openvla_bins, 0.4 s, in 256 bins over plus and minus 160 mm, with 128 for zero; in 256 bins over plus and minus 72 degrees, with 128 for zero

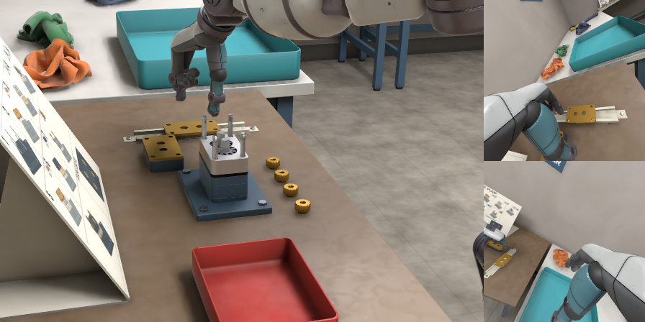R 56 -595 1699, -1 92 40, -99 4 -12, 119, tips 21 -14 152, 30 130 154, 6 130 155. L -81 -114 1465, -3 91 42, 68 32 -65, 45, tips 21 -14 153, 21 -106 155, 8 -54 93. Camera 585, 1 -92 -40

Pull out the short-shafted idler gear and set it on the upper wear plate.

128 128 128 128 128 128 255 128 128 128 128 128 128 128 128 128 139 120 76 129 102 117 50 128 119 128 129 139 128 128 128 128
